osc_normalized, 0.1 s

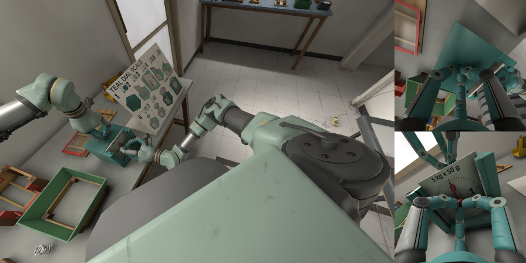R 497 97 70, 71 70 -1, 38 -40 -83, 8, tips 0 -12 132, 10 7 132, -11 5 132. L 550 143 136, 1 0 -100, 18 -98 0, 0, tips 0 6 146, 4 -2 145, -6 -1 146. Base. Camera 84 -37 634, 47 -28 -83, -51 -86 0

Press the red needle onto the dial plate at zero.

[0.012, 0.008, 0.000, 0.000, 0.000, 0.000, 1.00, 0.000, 0.000, 0.000, 0.000, 0.000, 0.000, 0.000, 0.000, 0.000, 0.000, 0.000, 0.000, 0.000, 0.000, 0.000, 0.27, 0.000, 0.000, 0.000, 0.000, 0.000, 0.000, 0.000, 0.000, 0.000, 0.000, 0.000, 0.000]
